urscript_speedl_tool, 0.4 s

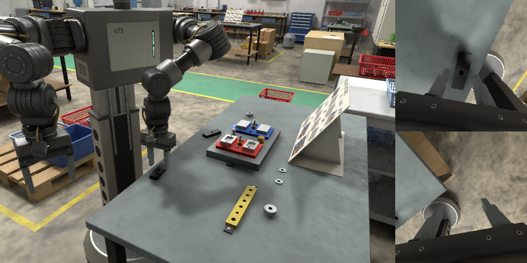R -342 421 570, 0 100 -1, -79 0 -61, 80. L -118 533 837, 0 100 0, -93 0 37, 48. Base. Camera 1422, 1 44 90, 100 -3 0

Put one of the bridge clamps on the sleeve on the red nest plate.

speedl(in_tool([0.000, 0.000, 0.000, 0.00, 0.00, 0.00]), a=5) # right
rq_move(69) # right
speedl(in_tool([0.000, 0.001, 0.051, 0.00, 0.00, 0.00]), a=5) # left
rq_move(144) # left
set_base([0.000, 0.000, 0.000])
